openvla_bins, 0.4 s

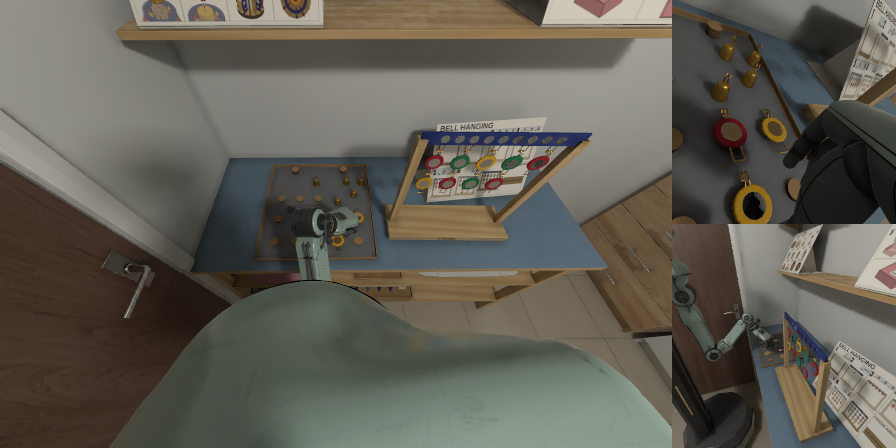R 12 33 786, 1 53 85, 73 -59 36, 45, tips 19 12 148, 19 100 150, 8 53 89, -13 48 80. Base. Camera 1550, 0 -54 -84

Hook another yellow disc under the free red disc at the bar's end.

125 129 130 126 127 128 100 128 128 128 128 128 128 128 128 128 128 128 128 128 128 128
